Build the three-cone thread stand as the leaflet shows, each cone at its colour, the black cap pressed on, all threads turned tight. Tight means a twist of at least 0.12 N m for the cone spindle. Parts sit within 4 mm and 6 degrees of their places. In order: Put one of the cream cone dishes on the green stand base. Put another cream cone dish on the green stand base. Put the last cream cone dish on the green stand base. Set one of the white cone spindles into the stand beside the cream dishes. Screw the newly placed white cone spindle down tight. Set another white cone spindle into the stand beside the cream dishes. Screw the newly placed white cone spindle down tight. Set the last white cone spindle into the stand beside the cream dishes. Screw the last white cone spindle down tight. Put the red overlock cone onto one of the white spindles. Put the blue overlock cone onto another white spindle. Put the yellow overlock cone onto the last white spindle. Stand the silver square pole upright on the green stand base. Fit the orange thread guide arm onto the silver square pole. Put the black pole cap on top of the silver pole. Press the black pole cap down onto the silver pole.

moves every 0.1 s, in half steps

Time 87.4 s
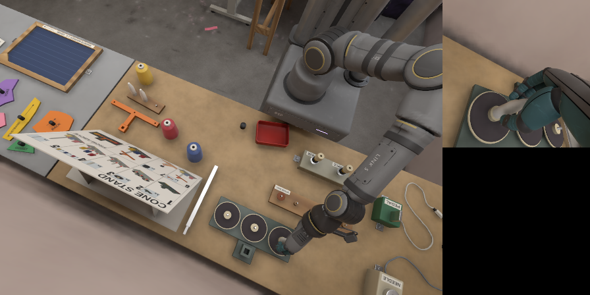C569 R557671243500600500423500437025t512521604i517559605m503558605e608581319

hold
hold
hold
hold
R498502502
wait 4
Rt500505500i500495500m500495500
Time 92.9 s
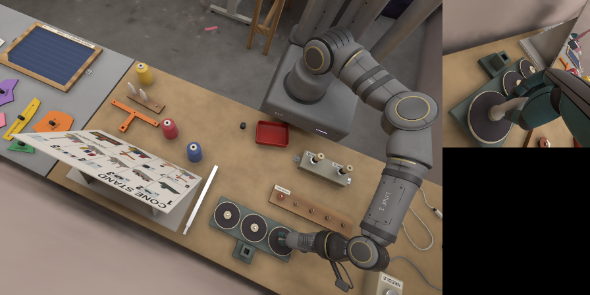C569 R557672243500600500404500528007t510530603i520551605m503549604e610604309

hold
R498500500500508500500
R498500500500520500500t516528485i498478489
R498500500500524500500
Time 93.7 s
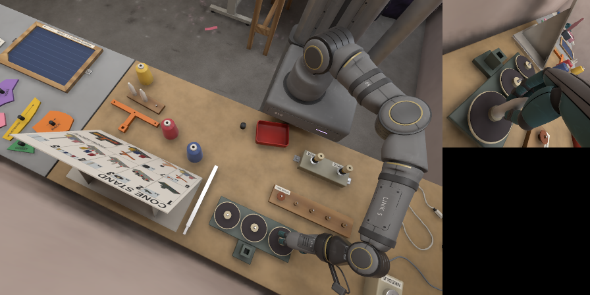C569 R557672243499600500408499538008t510530603i519551605m503549604e607606308

R498498502t513522490i498483493m501494497
Rt505508498i499494498m500498499
R498496500t500499500i500501500m500501500
Rt500499500i499501500m500501500
Rt501498500i499502500m500502500
R498492502t501498500i500502500m500502500
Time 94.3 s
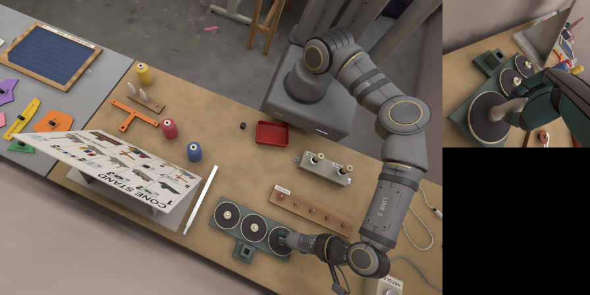C569 R557672243499600500408499539012t508527604i519553606m502551605e607606308

R498474502t502494500i500505500m500506500
R498450502t503488500i499511499m501512500
R496428504
R489416511500498498500t502493501i499506500
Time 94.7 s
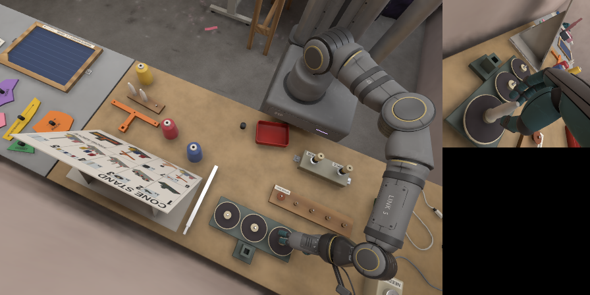C569 R557667243500600500408500539027t511520604i519560605m503559605e607603308

R464426534500492500500
R439446562500484500500
R418472586500478500500t501500500i500499500e533434546
R409488599500474500500e526438543
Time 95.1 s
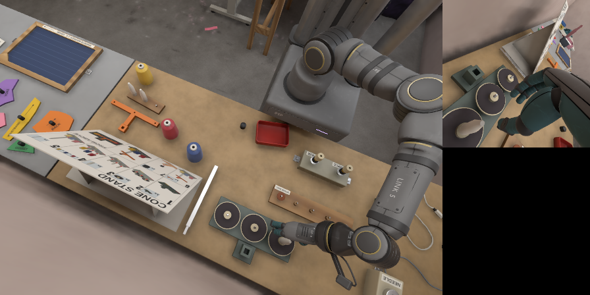C569 R550656251500600500405500532036t512515605i518564605m503563605e611593313

R404500605500472500500
R402504606500472500500
R400506606502474500500
R400506606502474500500
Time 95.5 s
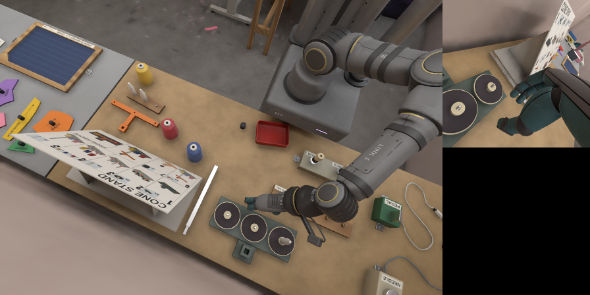C569 R534656267500600499402500517036t513515604i518564605m503563605e611583319

R402506604502474500500
R402504604500472502500
R402506604500472502500
R402506604500472500500
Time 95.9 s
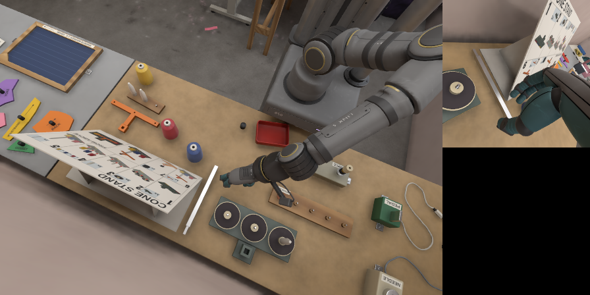C569 R518657284500600500400500502036t513515604i518564605m503563605e603572324

R402506604500474500500
R402504604500474500500
R402506604500474500500
R405506603500474500500
